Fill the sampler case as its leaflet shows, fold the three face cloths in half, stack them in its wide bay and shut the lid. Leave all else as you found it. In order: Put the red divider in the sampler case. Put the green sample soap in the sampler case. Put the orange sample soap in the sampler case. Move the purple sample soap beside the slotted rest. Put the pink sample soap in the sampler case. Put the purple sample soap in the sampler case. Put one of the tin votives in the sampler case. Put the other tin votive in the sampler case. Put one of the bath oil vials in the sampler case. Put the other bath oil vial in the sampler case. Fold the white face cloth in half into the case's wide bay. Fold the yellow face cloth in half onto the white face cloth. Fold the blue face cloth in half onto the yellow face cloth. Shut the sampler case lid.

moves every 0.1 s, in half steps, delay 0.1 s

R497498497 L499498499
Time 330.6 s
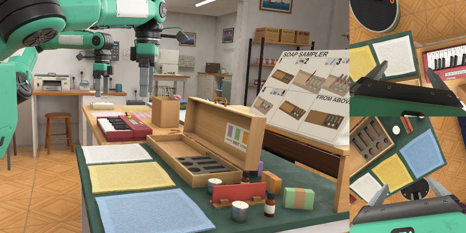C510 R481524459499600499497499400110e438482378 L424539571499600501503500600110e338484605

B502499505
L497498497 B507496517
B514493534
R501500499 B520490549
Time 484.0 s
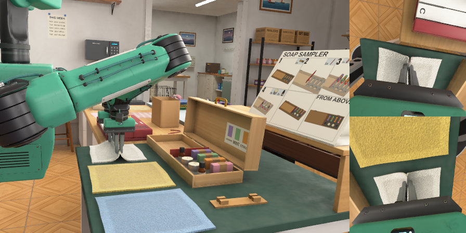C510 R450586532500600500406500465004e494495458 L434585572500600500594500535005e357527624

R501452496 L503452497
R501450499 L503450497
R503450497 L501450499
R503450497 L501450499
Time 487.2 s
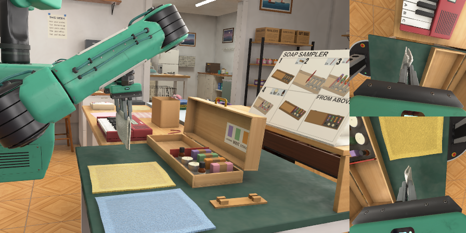C510 R457556534509600503407509465004e491480450 L442556574509600503593491535005e363519623

hold
hold
hold
hold
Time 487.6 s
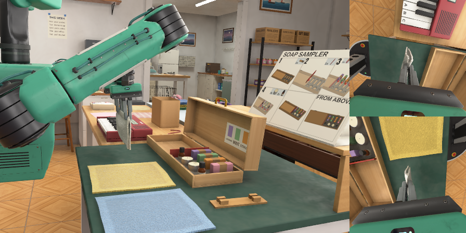C510 R457556534509600503407509465004e491480450 L442556574509600503593491535005e363519623

hold
R500498497501500499500 L500498497
R508496499 L508496499500500497500
R517494502501500496500 L517494502501500496500
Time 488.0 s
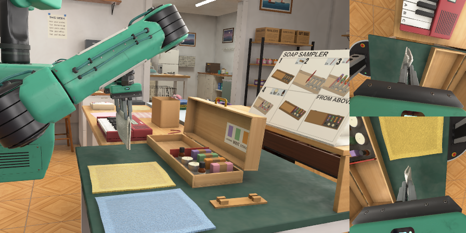C510 R458556534509600504407510465004e491480449 L443556574509600503593491535005e363519623

R532492507501500493500 L532492507504500493500
R547490510504500490500 L546490511505500491500
R562488515505500488500 L560488513505500488500
R569486516505500488500 L569486516505500488500
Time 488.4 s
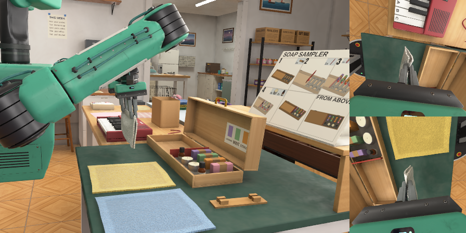C510 R466555536514599506408515465004e491480448 L451554576514599505593485534005e369517623

R570486517503500487500 L572486518506500487500
R573488517505500486500 L572488518505500486500
R572492518506500487500 L572492518503500487500e535488496
R572494518505500488500 L571494520505500488500
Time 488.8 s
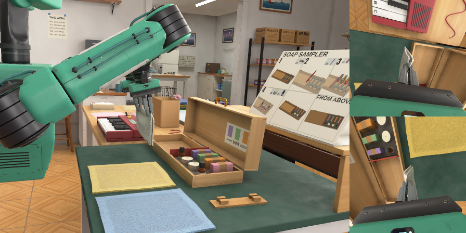C510 R482553541523597508409524466004e493481447 L466552581522597508591476534005e377515623

R572498518504500490500e502508507 L571498520505500488500
R571500520504500490500 L571500520504500490500
R569500521504500490500 L571500520504500490500
R571502520504500490500 L571500520504500490500
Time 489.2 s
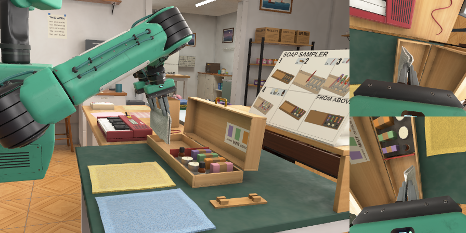C510 R497553546529595511411531466004e493483449 L482553586529595510589469533005e386514622

R569500518504500490500 L568502520504500490500
R566502519504500490500 L566502519504500490500e538494491
R559504518505500491500 L559502518505500491500
R553504515504500493500 L552504517504498493500
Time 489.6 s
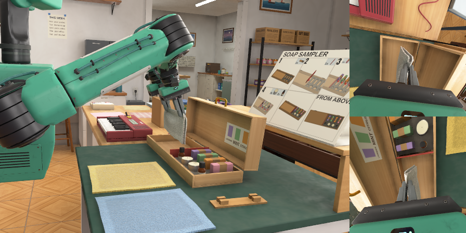C510 R513554551536592513413538467004e494487451 L498554591535593513587462532004e394513620

R549506514504500493500 L548508515504500493500
R543510514502500494500 L543510514504500493500
R536510510502500494500 L536510510
R530508508502500494500 L530506508501500496500
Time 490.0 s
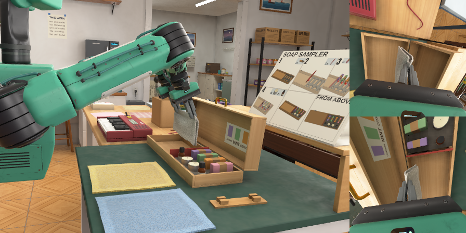C510 R522556554539591515415541468004e495491454 L507556594539591515585459532004e400514619

R522504506 L522504506501500496500
R513500503 L513502503
hold
R500498497
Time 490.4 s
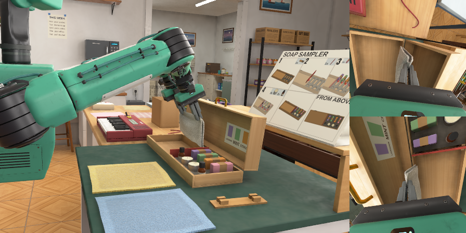C510 R527557556540590516416543468004e495493455 L512558596540590515585457532004e402515618

hold
L499496499
L499496499501500499500
hold
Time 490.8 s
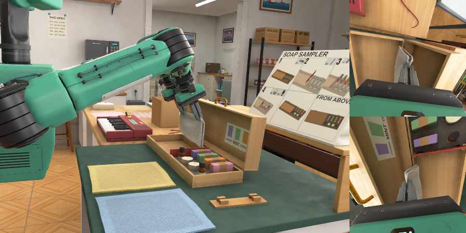C510 R527558556540590516416543468004e495493455 L512557596540590515585457532004e402515618

hold
hold
R500498497500500497500
hold
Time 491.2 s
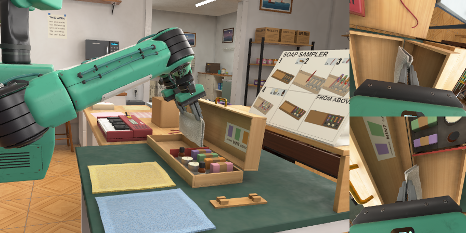C510 R527558556541590515416544468004e495493455 L512557596541590515584457531004e402515618

hold
hold
hold
hold
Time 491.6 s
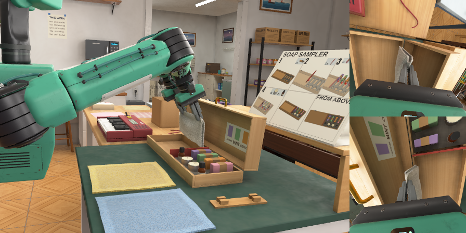C510 R527558556541590515416544468004e495493455 L512557596541590515584457531004e402515618

hold
hold
R497504497 L497504497
R496510496 L496510496
R494518495 L494518495
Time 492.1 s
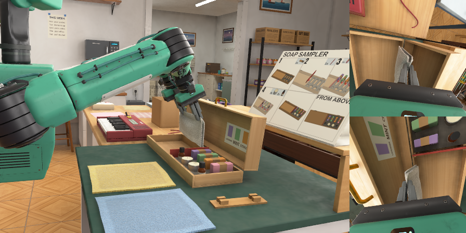C510 R526558556541590515416544468004e495493455 L511558596541590515584457531004e402515618

R493522493 L491522495
R490524494 L490524496
R487522494 L488522495
R487522494 L487522494e492504503
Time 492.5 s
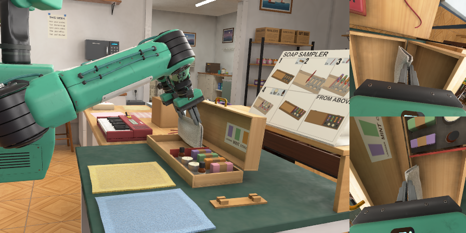C510 R525564555541590515416544468004e496495455 L510563595541590515584457531004e400518619

R485522492 L485522492
R484522491 L483520493
R482520490e500502503 L481520491
R480520490e499500501 L481520491
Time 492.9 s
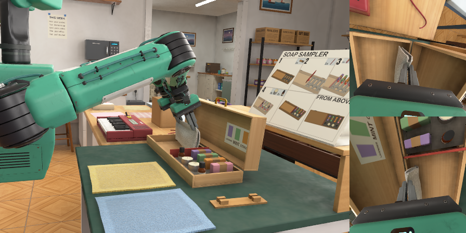C510 R521570554541590515416544468004e496495455 L506569594541590515584456532004e398519620

R478518491 L480520490
R480518490 L477520490
R480518490 L477518490
R477520490 L478518491
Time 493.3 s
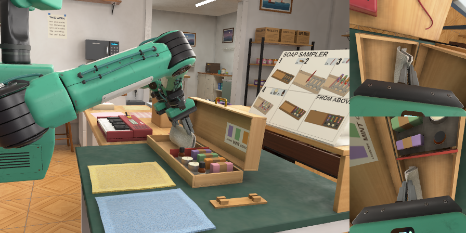C510 R517573552541590515416544468004e497495455 L502573592541590515584456531004e395521621

R477520490 L478518491
R478518491 L478518491
R480518490 L480518490
R484514491 L484514491
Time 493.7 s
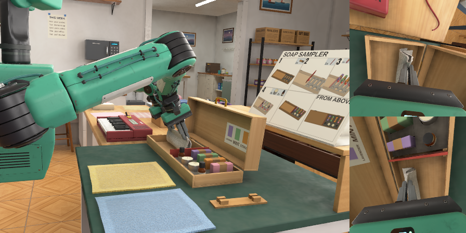C510 R513578551541590515416544468004e497496455 L498578591541590515584457531004e392523622

R488510492 L487508494
L493504496
R497500497
hold
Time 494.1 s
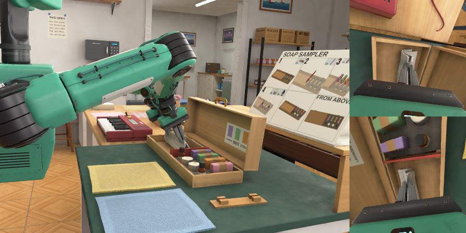C510 R511580550541590515416544468004e497496455 L496580590541590515584457531004e391524622

hold
hold
R504490498 L503488500
R510480501 L509480502
R517470505 L517470505
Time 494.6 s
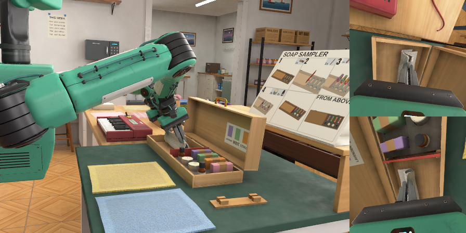C510 R512578550541590515416544468004e497495454 L497578590541590515584457531004e391523622

R522464506 L523464507
R523460507 L524460506
R523460507 L523460507e519482493
R524460506 L523460507e519482493
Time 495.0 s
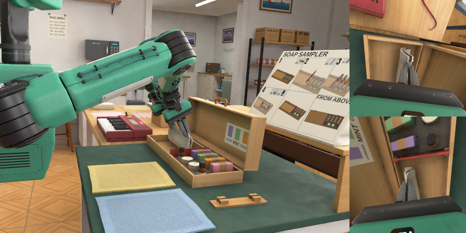C510 R516572552541590515416544468004e496494454 L501572592541590515585457531004e395520621

R522462506 L523462507e519486493
R523470507 L523470507e524488491
R526480507 L526478507
R526490507 L526488507
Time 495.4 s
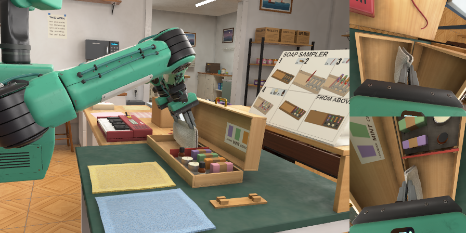C510 R522565554541590515416544468004e496494455 L506565594540590515585457531004e399517620

R526496507 L527496508
R526498507 L527498508
R526498507 L523498507
R517504505 L514504505
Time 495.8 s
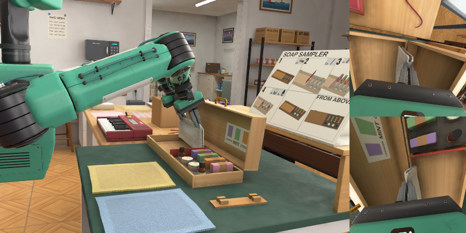C510 R527565556541590515416544468004e496496456 L513564596540590515585457532004e403517618

R507512501 L509510502
R503512500 L503512500
R500508497 L500510497
R498504496
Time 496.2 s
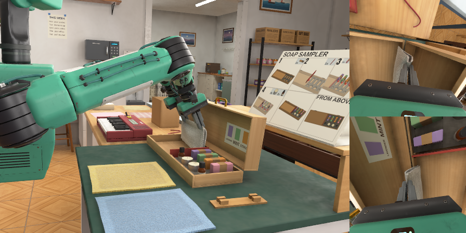C510 R529567557541590515416544468004e496498457 L514567597541590515584457531004e404518618

hold
hold
hold
hold
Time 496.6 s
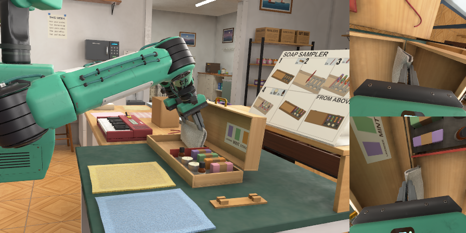C510 R529568557541590515416544468004e496498457 L514567597541590515584457531004e404518618

hold
hold
hold
hold
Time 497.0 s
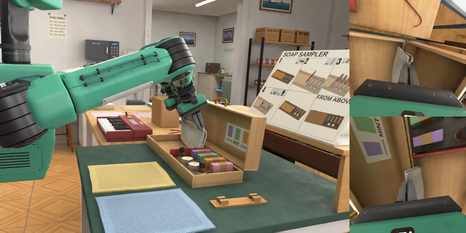C510 R529568557541590515416544468004e496498457 L514567597541590515584457531004e404518618

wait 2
R496500496 L496500496
R491502495 L491502495
R487506494 L487506494
R484508491 L483508493
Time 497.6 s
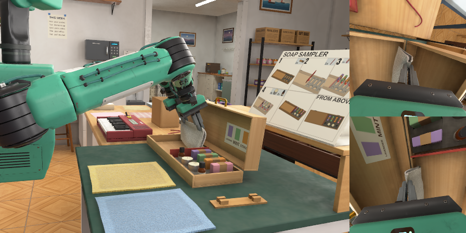C510 R528569557541590515416544468004e497498457 L513568596541590515584457531004e403519619

R481512491 L481512491
R481512491 L483514493
R481516491 L483514493
R484516491 L481516491
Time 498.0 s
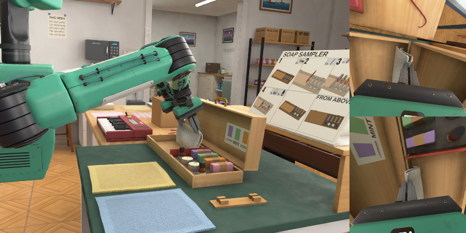C510 R525571555541590515416544468004e497498456 L510571595541590515584456531004e400520620

R481516491 L481516491
R480516490 L478516491
R480518490e497500503 L478516491
R478516489 L477518490e489504504
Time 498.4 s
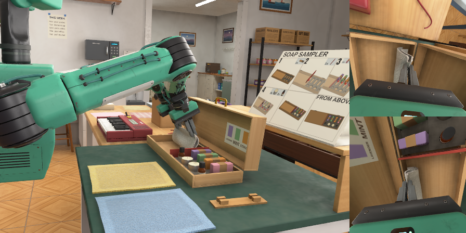C510 R521576554541590515416544468004e497498456 L505575593541590515584457531004e397522621

R477516490 L477518490e489504504
R477518490 L477516490e490502502
R477520490 L477516490e490504502
R478516489 L478516491e489510504
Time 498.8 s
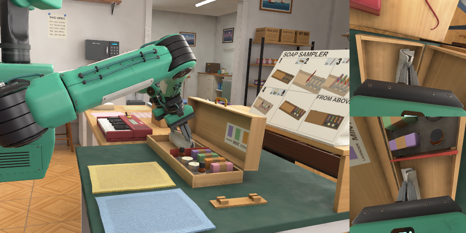C510 R516580552541590515416544468004e497497456 L501580592541590515584457531004e394523622

R484510491 L483512493
R487508494 L487508494
R493504496
L497500497
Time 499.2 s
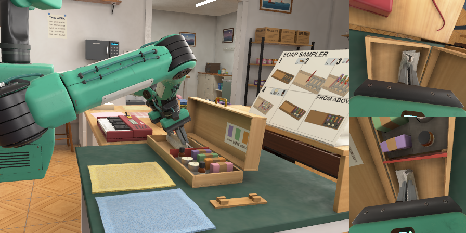C510 R513583551541590515416544468004e497497456 L498582590541590515584457532004e392524622

hold
hold
R493500496500500503500 L494500495500500500500
R487504494 L487502494500500503500
R481508491499500504500 L481506491499500504500
